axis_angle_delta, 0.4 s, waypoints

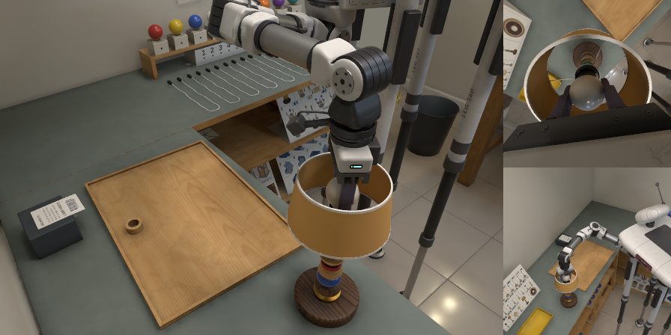R 367 538 305, 0 1 -100, -16 -99 -1, 51. Base. Camera 580 1016 762, -10 -78 -61, -99 14 -3

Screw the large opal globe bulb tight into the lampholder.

gripper: 7.2
base: 0.0 0.0 0.0
